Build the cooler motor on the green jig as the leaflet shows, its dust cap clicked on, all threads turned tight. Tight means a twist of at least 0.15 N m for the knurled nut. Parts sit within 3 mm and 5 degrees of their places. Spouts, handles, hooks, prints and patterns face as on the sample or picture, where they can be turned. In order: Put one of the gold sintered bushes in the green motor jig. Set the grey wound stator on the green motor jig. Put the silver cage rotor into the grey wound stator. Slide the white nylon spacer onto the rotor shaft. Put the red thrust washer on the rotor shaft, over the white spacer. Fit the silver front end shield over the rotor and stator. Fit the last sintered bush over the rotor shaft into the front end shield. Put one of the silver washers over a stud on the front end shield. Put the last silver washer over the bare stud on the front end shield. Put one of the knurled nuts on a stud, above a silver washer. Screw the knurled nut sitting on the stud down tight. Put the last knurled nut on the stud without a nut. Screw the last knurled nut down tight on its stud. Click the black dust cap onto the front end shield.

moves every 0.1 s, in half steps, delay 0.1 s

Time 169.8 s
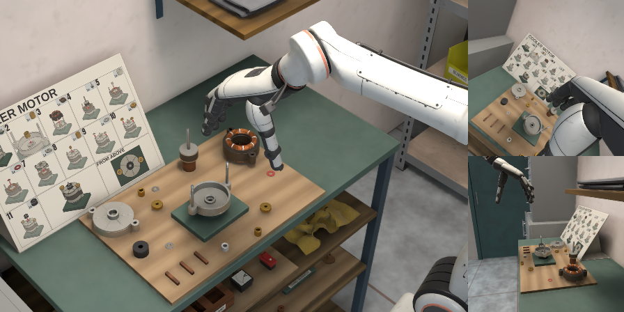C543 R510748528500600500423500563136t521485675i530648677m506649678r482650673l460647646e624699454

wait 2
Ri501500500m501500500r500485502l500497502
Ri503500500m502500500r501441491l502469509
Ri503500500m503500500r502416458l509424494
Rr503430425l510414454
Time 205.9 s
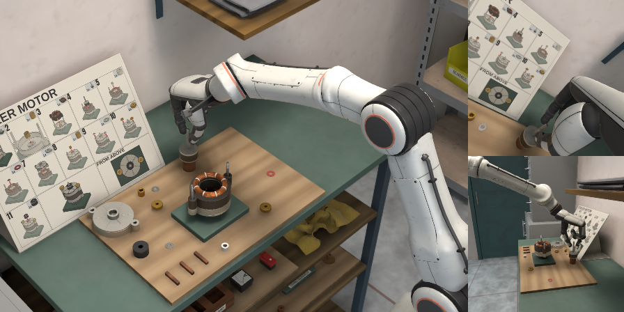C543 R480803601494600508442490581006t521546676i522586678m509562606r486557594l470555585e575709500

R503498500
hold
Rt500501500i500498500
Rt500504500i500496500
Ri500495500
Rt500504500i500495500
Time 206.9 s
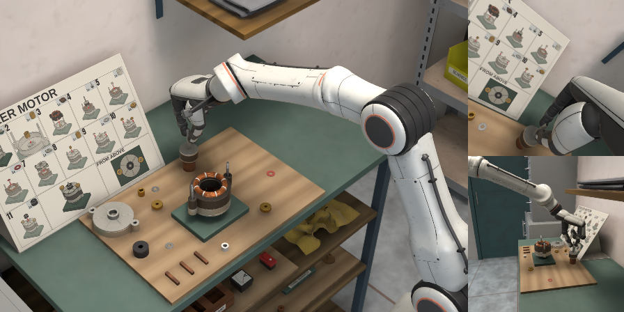C543 R480803601494600508442490581000t521551677i523578679m509562606r486557594l470555585e575709500

Rt501511497i501490496m500500497r500501497l500501498
Rt502520494i503483493m500499495r500500496l501500496
R501498498t503522492i504480491r500500496l501500496
Ri504479491m500500495r500500496l501501496
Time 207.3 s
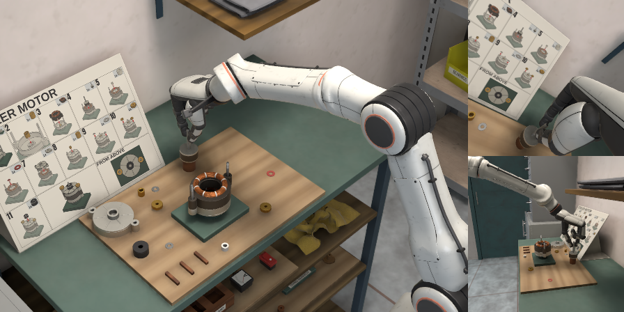C543 R480803601494600508442490581000t521553676i523576678m509561602r486557591l470556582e575709500

Rm501500495r500500496l501501496
Rt502520493r500500496
Rm500500496r499501496l500500497
Rm500500496r499501496l500500497
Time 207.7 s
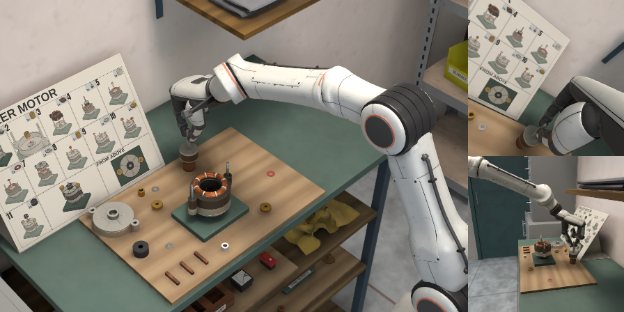C543 R480803601494600508442490581000t521553676i524576678m509561597r487557586l471557577e575709500

hold
R501494498t503521493m500500496r500501497l500501497
R501488498
R501482498m500501497r500502498l500501498
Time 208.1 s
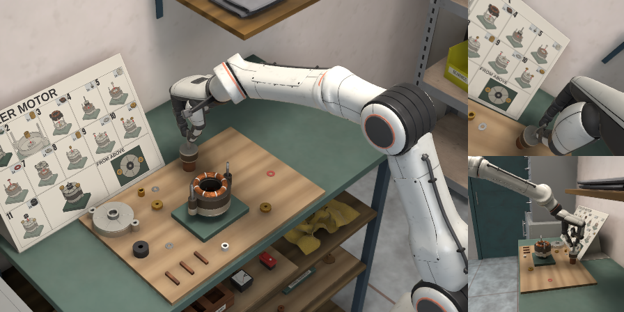C543 R480803601494600508442490581000t521553676i524576678m509561592r486558582l470557574e575709500

R500472500
R501460498m500502498r499502498l500502499
R503442500
R502432497
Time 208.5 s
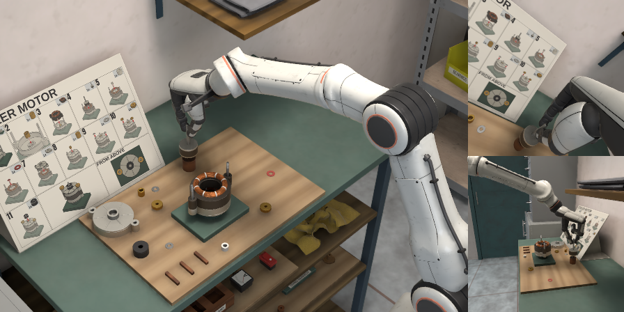C543 R480797601494600508442490581000t521553676i524576678m509563589r486560580l469559572e575709499

R506426489500498500500
R510432475500496500500
R514440460500492500500
R521448445500490500500
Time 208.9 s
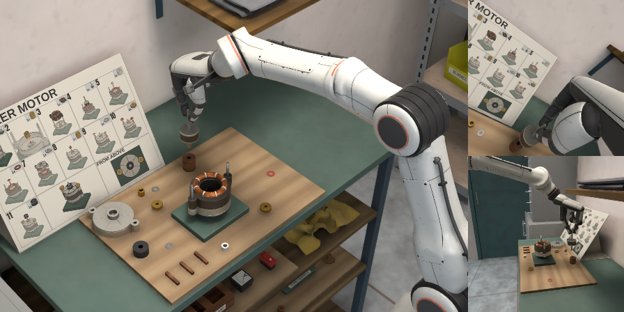C543 R481783597494599508440490579000t521553676i524576678m509564589r485560579l469560572e579706495

R525454430500488500500
R528458420498484499500
R530464414498482499500
R530474417497484500500
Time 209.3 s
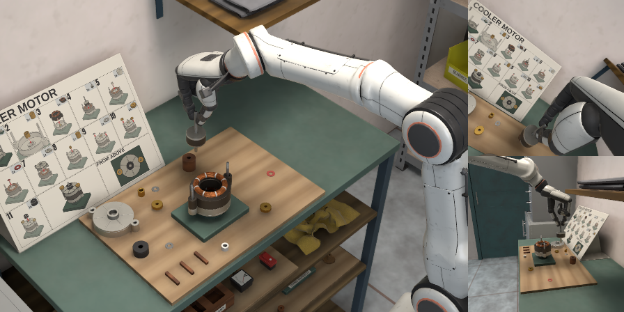C543 R487775582493599508432489573000t521553676i524576678m509564589r485560579l469560572e588700484

R528482423497486500500
R525494433497486498500t504521493r500501500
R522514441497488498500
R518532455497492500500
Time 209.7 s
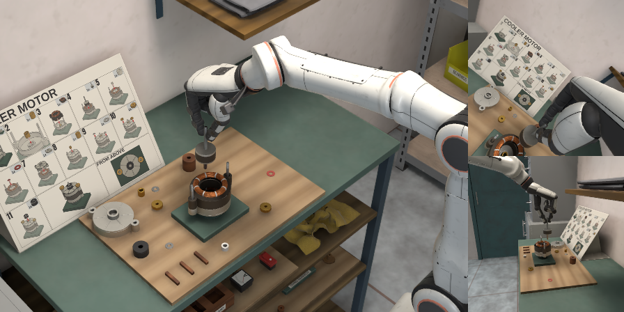C543 R492773566492599507425489565000t522553676i524576678m509564589r486561580l469560572e598697473

R510540477497496500500
R504538495
R502530501
R503520500
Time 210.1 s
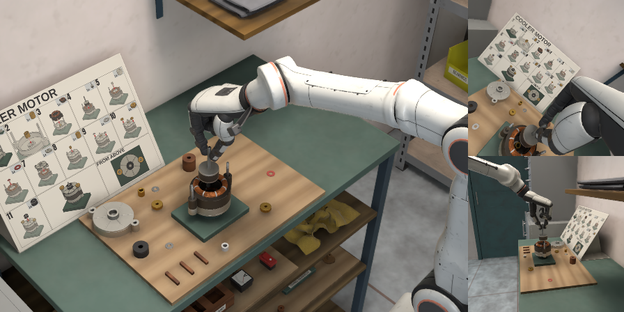C543 R493782562492599506423490563000t522553676i524576678m509564589r486561580l469560572e601697471

R502508497500500500500
R501502498
hold
hold
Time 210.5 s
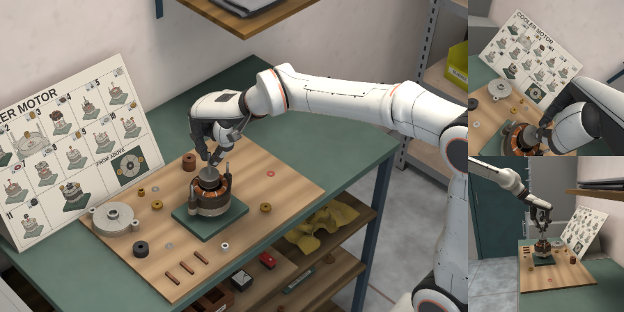C543 R493785561492600506423490563000t522553676i524576678m509564589r486561580l469560572e600697472

hold
R508498496
R511504493
R509506495
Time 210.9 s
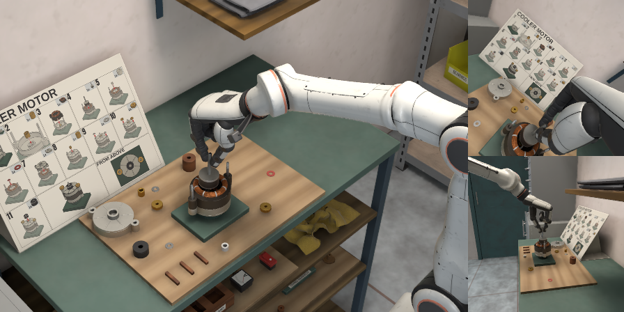C543 R494786561492600506423490563000t522553676i524576678m509564589r486561580l469560572e600697472

R504504498
hold
R501500498
R500498500
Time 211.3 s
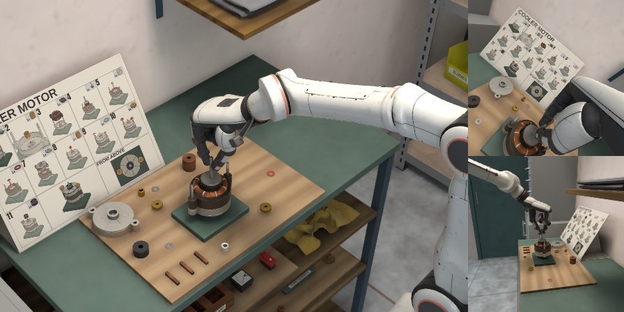C543 R494788561492600506423490563000t522553676i524576678m509564589r486561580l469560572e600697472

R499496502
R500494503
R502496501
R502500501
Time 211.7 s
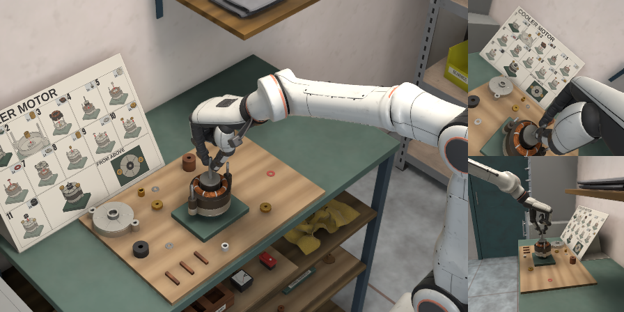C543 R494789561492600506423490563000t522553676i524576678m509564589r486561580l469560572e599697472

R501502498
R501506498
R503510500
R503514500
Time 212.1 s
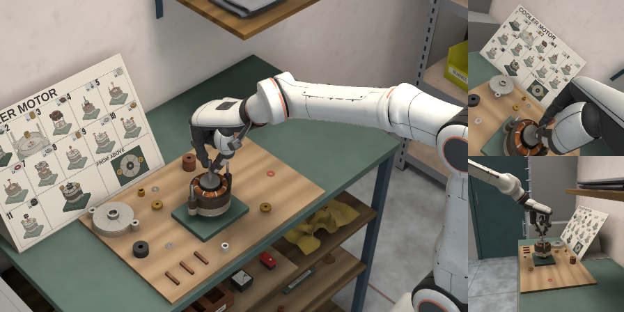C543 R494791561492600506423490563000t522553676i524576678m509564589r486561580l469560572e599697473

R503514500
R501508498
R501504498
hold
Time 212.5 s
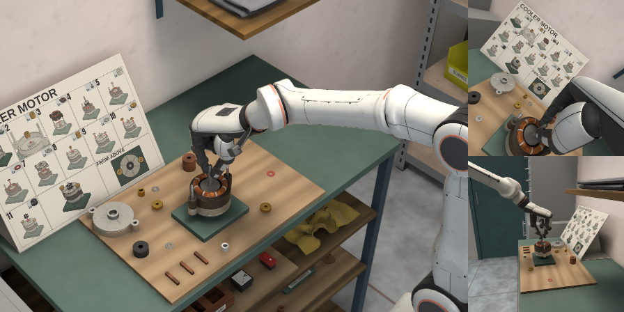C543 R494795562492600506423490563000t522553676i524576678m509564589r486561580l469560572e598697474

R503496500
Rt504522492i503480492
hold
hold
R501498498t502511496i501490496
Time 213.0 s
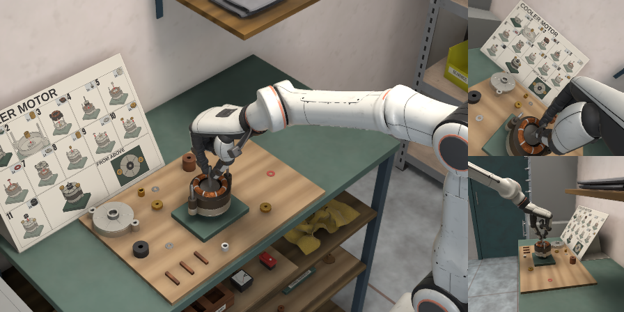C543 R494795562492600506423490563000t522553676i524576678m509564589r486561580l469560572e598697474

Rt499500500i500499500
Rt500499500i500501500
Rt500498500i500501500
Ri500502499
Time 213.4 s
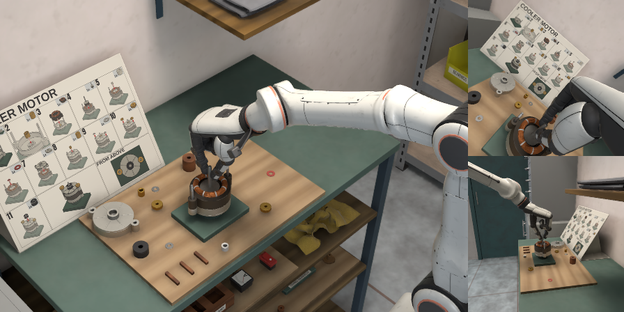C543 R494795562492599506423490563000t522551677i524578679m509564589r486561580l469560572e598697474

Rt501498500
Rt500497500i499504500
Rt500498500
R503500500i499504500m500500503r500499502l500499502
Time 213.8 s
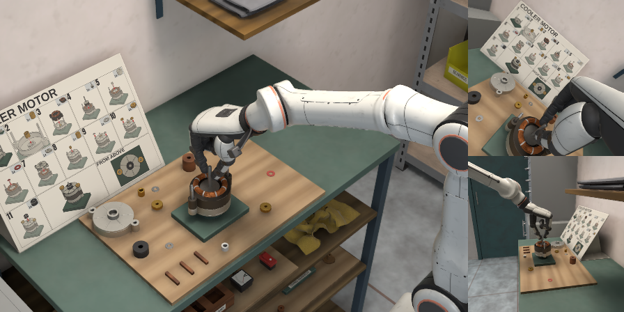C543 R494795561492600506423490563002t522549676i524580678m509564589r486561580l469560572e598697474

Rm500496506r500498506l501496504
R503494500t499500500i499502500m500500508r500498505l500498505
R503484500m500497508r500498509l501498508
R503470500m499501510l501499506
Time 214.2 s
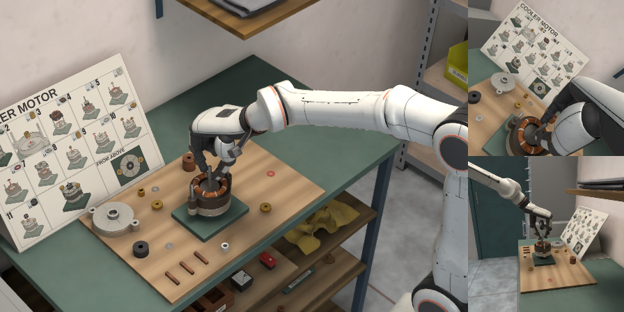C543 R494795561492600506423490563003t522548676i523584678m509561595r486559585l469557576e598697474

R501462498r500499507l500500504
R500462500r500500503l501500502
R500466500m500500502r500500502l501500502
R503476500r500500501
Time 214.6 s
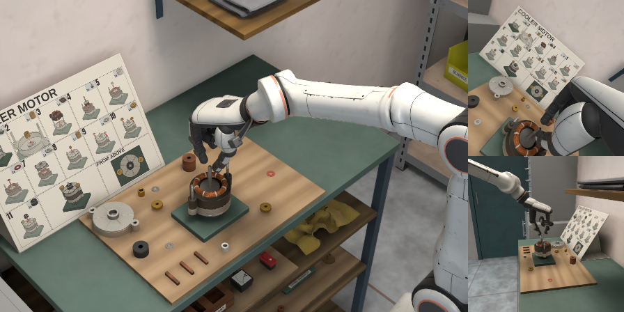C543 R494788562492599506423490563004t521548676i522585678m509562604r486557593l469556582e599697472

R503484500l500499502
R501492498
R500496500
hold
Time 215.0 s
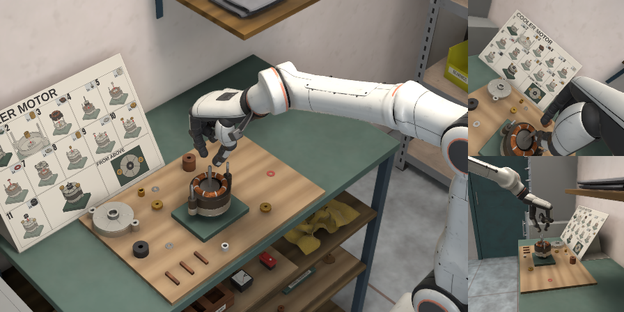C543 R494784561492600506423490563004t521548676i522585678m509562605r486557594l469555585e600697471

hold
hold
Rt500498501i499504501
Rt499485503i498519503
Rt499463504i498539503
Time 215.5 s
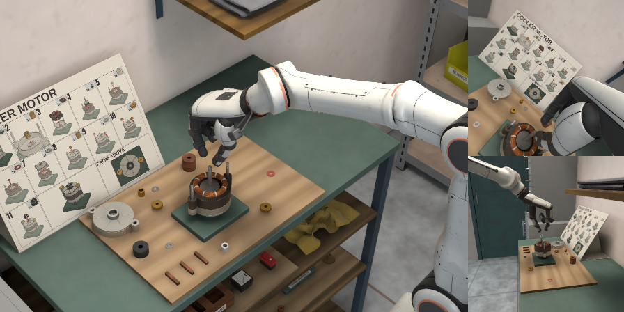C543 R494784561492600506423490563006t521547677i522587679m509562605r486557594l469555585e600697472

Rt500452501i498551499
Rt501453496i501540496
Ri501524495
hold
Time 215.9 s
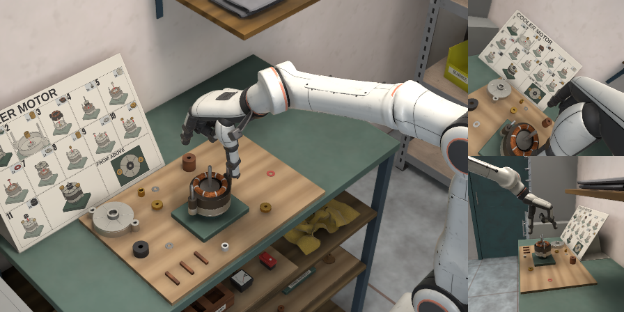C543 R494784561492600506423490563088t521492678i521642678m509562605r486557594l469555585e600697472

hold
hold
R501486498500498500500t500509501i500495501
R502476497500494500500t500515501i500489501
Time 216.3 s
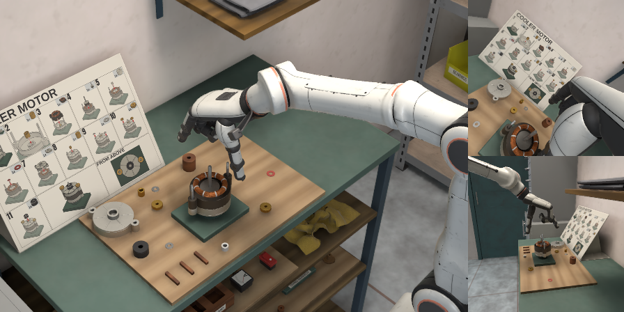C543 R494784561492600506423490563098t521485675i521648676m509562605r486557594l469555585e600697472

R506480492500486500500t500514501i500490501
R506490489500478500500t500511500i500489500
R506500487500470500500t500512500i500487500
R505506484500464497500t500512500i500487500
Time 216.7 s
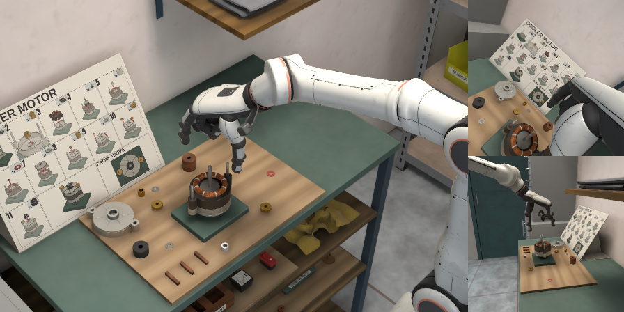C543 R494781560492600506415490552073t522503677i521633678m509562605r486557594l469555585e601697471

R506512482500464497500t500512500i500487500
R508516481498464499500t500510500i500487499
R509522482498464499500t500509497i500487493
R506522482498464499500t500508492i501488485
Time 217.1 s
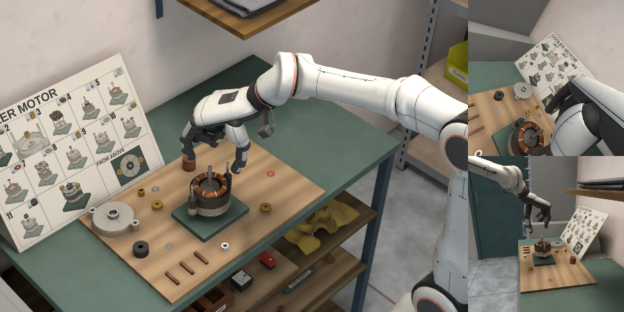C543 R496784556492600504404491527049t521518677i521614677m509562605r486557594l469555585e600697473

R506522482498464499500t500509485i502488481
R508524483497462498500t500507486i502490487
R508526483497462498500i502490494
R508528483498464499500t502507492i501491499
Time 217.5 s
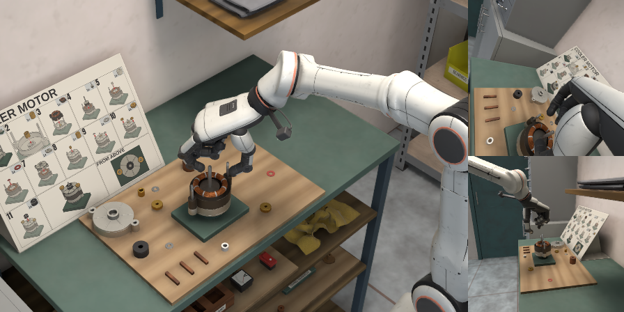C543 R497789552493600502400493499030t522529661i523598657m509562605r486557594l469555585e597698478

R508530481498464499500t503511494i501494499
R506528482498464499500t502510496i500495500
R506528482498464496500t501507499
R506530482498464496500i500497500
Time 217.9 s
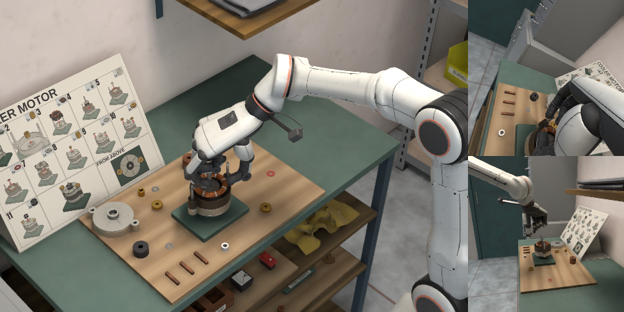C543 R498795548493600501404494471015t524540655i524591657m509561605r486557594l469555585e593699483

R506530482498466499500
R507528485498468499500t500502500
R507526485500470497500t500498500
R506526487500470497500t500502498i501496498m500500499r500500499l501501499
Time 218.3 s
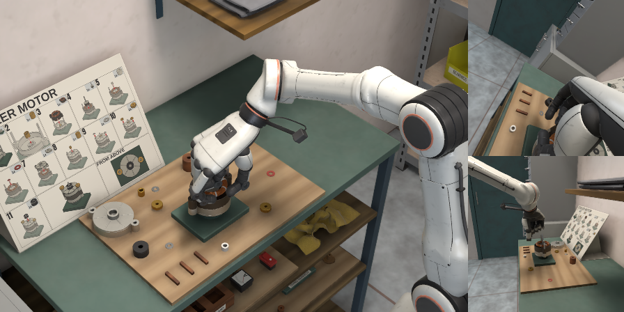C543 R499801545494600499413495450012t524542655i525589657m509561605r486557594l469555585e588702490

R506526487498472499500t500502500i500499500m500500501r500499500l501500500
R504524488498476499500t500504499i500497499m500501500r500500499l501500499
R504522488500478497500t500502501i500501501m500501501r500500501l500500501
R504522488500480497500i500501500
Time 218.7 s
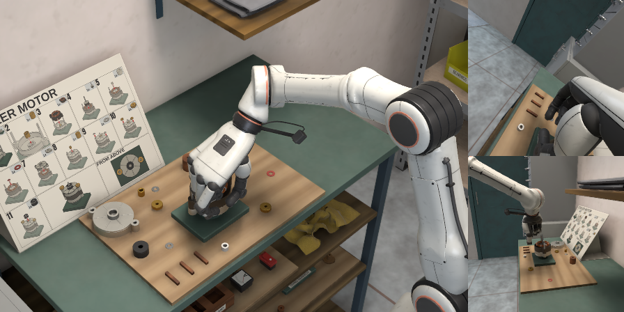C543 R500808542496600498427496432008t524545654i525587656m509562605r486557593l470555584e583704494

R504522488498480499500
R504524488498478499500
R506526489500476497500
R504530488501476498500
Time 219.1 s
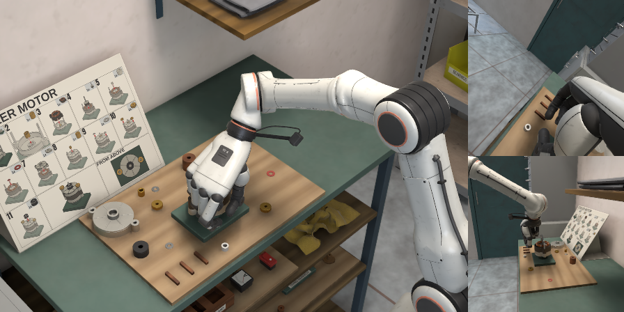C543 R501813539497600498440497420009t525545655i525589657m509562605r486557594l470556585e579707498

R504530488500478500500
R506530489498480499500
R505528491498484499500
R503526492501488498500
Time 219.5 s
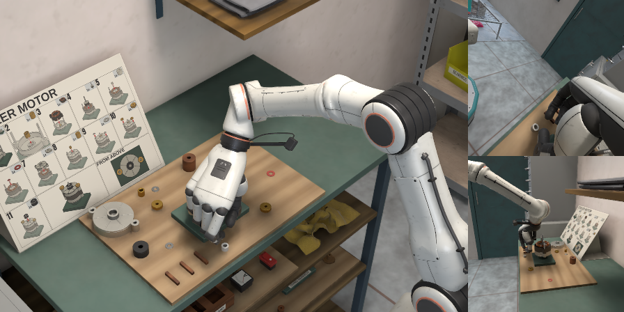C543 R501820537499600497453497412009t525545655i525589657m509562605r486557594l470556585e575710501

R502520494501492498500
R502516497500494500500
R503510500
R503506500
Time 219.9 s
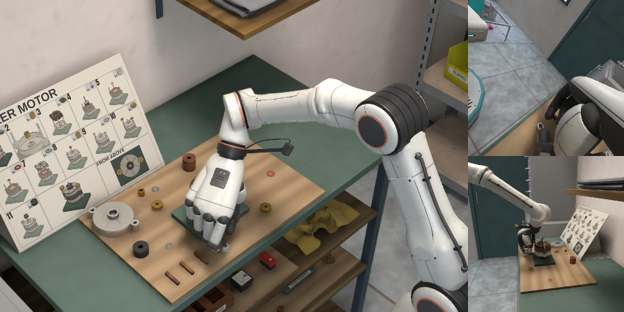C543 R502825536499600498459498409009t525545655i525589657m509562605r486557594l470556585e572712503

hold
hold
hold
R500506497
R499514494
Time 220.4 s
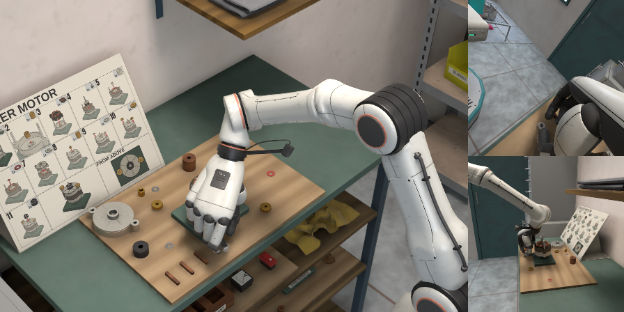C543 R502826536499600498459497409009t525545655i525589657m509562605r486557594l470556585e572712503

R501518493
R501516496
R501514498
R501510498
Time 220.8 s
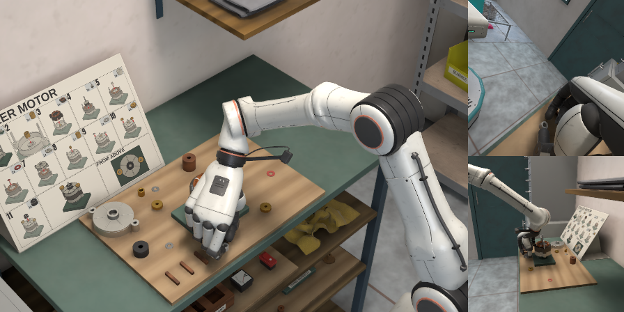C543 R501830535499600498459498409009t525545655i525589657m509562605r486557594l470556585e571713504

hold
R501500498
R503500500
hold
hold
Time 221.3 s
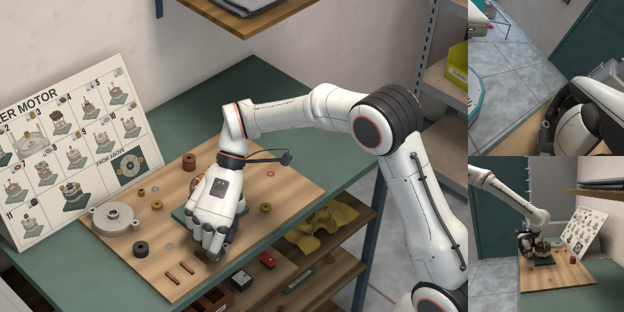C543 R501831535499600498459498409009t525545655i525589657m509562605r486557594l470556585e571713504

hold
Rt500505500i500495500
hold
Ri501495500
Rt500503500i501495500
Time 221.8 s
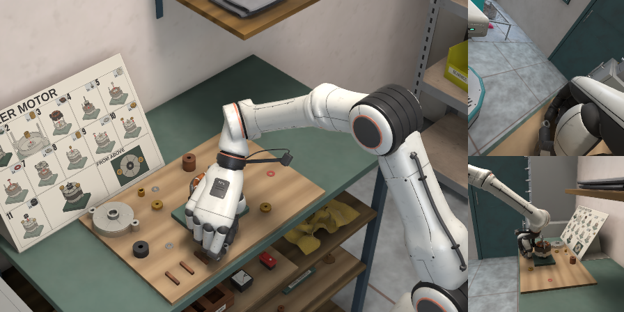C543 R501831535499600498459497409003t525549655i525585657m509562605r486557594l470556585e571713504

Rt500498500i500499500
Rt500500499i500498499m500500499r500500498l501500498
Rt500502498i500497498m500499495r500500496l501500496
Rr500500496
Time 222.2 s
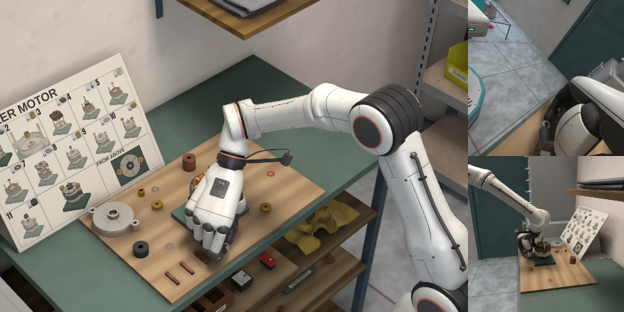C543 R501831535499600498459498409003t524549655i526583657m509562605r486557593l470556584e571713504

Rt500504499i500497499m500500495r500500496l501501496
Rm500500495r500500496l501501496
Rr500500496
Ri501496499m500500496r500501496l500501497
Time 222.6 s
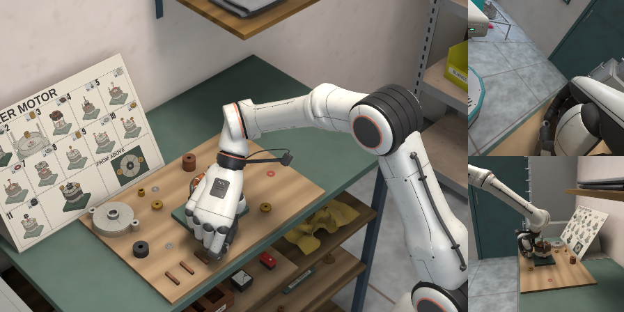C543 R501831535499600498459497409001t524550654i526582657m509562598r486557588l470557579e571713504

Rt501504498m500500496r500501496l500501497
R501496498
R501488498m500501497r499501497l500501498
R500480500
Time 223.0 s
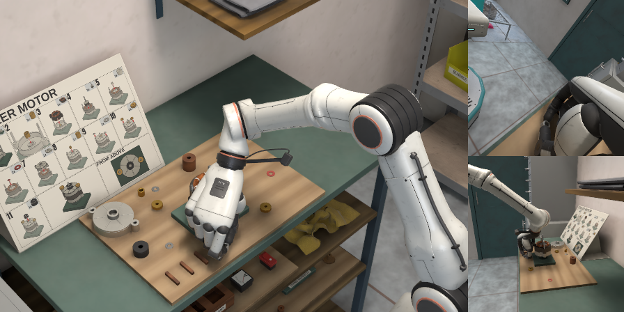C543 R501831535499600498459497409001t525550654i526582657m509562593r486558583l470558575e571713504

R502472501
R500458503500502500500t500503499i500496498r500502499
R501442506500506500500
R498432512500512500500
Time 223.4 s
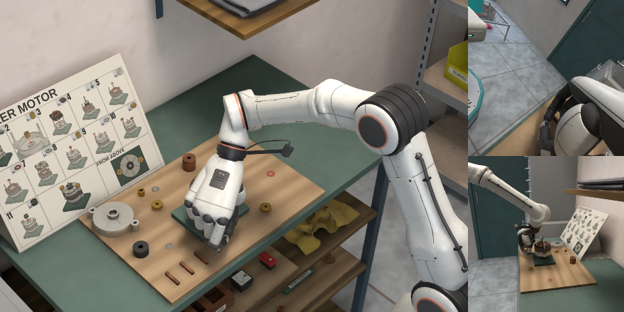C543 R501823535499600498458497409001t525550654i525582657m509563592r486559582l469559574e572712502

R496424518500518500500
R494426523500524500500
R492430529500530500500
R491436534500532500500
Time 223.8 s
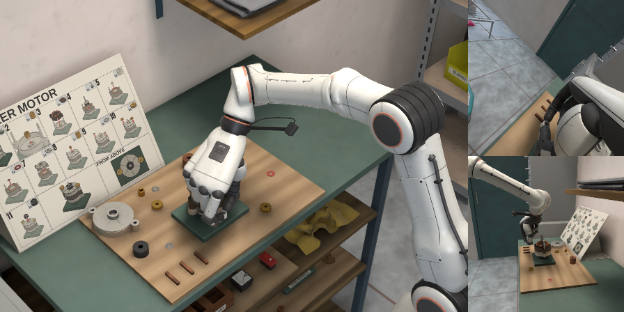C543 R500807540499600498444498417001t524550654i525582657m509563592r486560582l469559574e578708499

R493440535500534500500
R490446535500536500500
R490454535502538501500
R491460537502538501500
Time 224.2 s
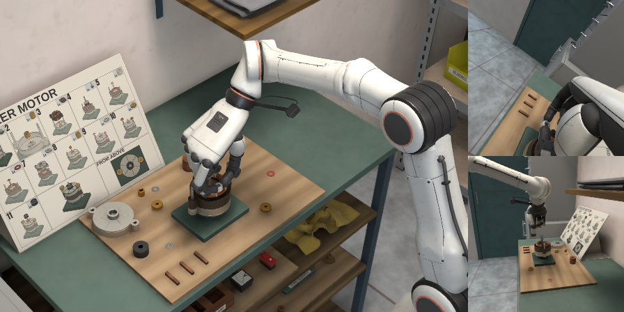C543 R497795548499600497424497435001t524550654i525582657m509563592r486560582l469559574e582706497

R491464537502536501500
R493470535502534501500
R492476532502534501500
R494480531503532502500
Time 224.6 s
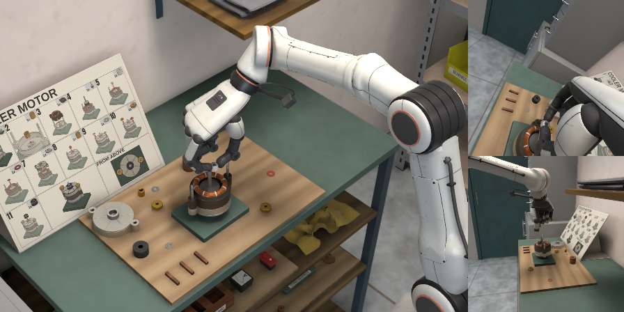C543 R495788556498600498409497458001t524550654i525582657m509563592r486560582l469559574e584704495

R493488528504528501500
R495494522503522500500
R496500515502518501500
R497504510502512501500
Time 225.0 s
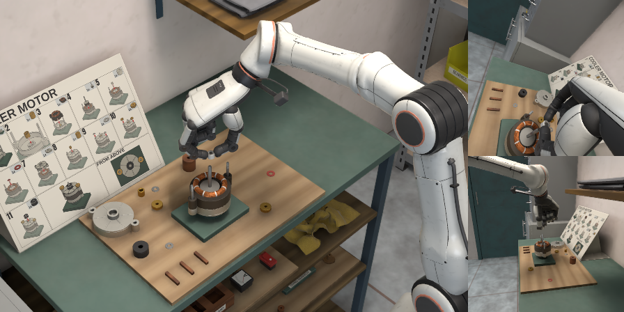C543 R494786562498600498403498477001t524550654i525582657m509563592r486560582l469559574e586703494

R499508504502506501500
R502508501
hold
hold
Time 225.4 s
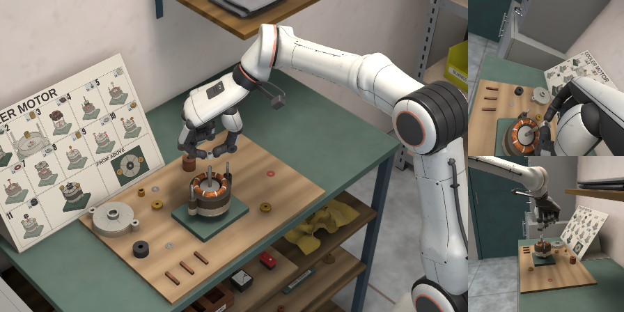C543 R493788563498600499402497481001t524550654i525582657m509563592r486560582l469559574e586703493

hold
hold
R501510493
R499522489
R499524492
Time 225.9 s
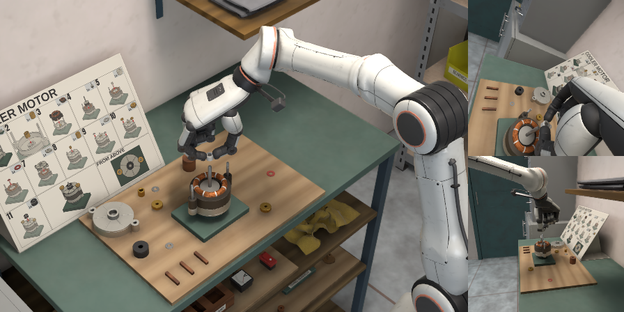C543 R493789562497600499402497481001t524550654i525582657m509563592r486560582l469559574e586703493

R501518496
R501510498
R503504500
hold
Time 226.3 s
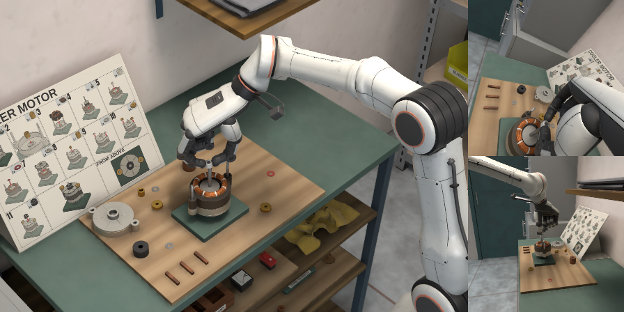C543 R493793562498600499402497481001t524550654i525582657m509563592r486560582l469559574e586703493

R504500501
R504500498
hold
R501498496
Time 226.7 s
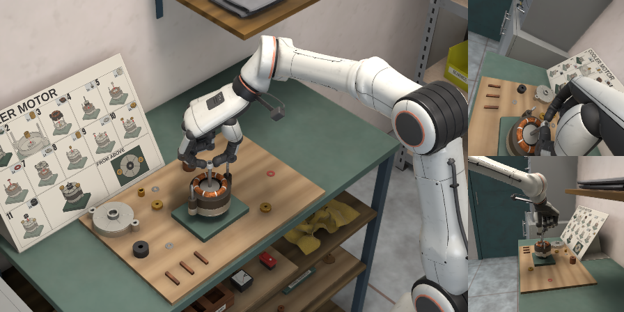C543 R493793562498600499402497481001t524550654i525582657m509563592r486560582l469559574e586703493

R500498497
R500500500
hold
R502506501
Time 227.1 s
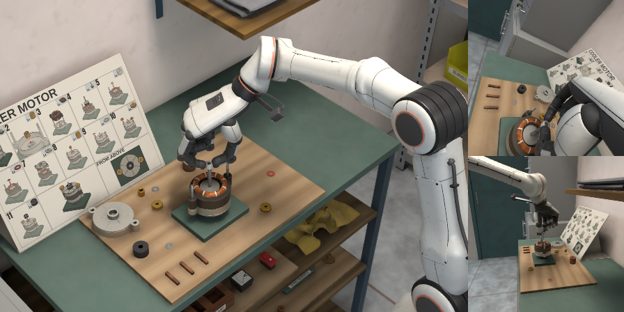C543 R493794562498600499402497481001t524550654i525582657m509563592r486560582l469559574e586703493

R503514500
R502526497
R502534497
R501536498
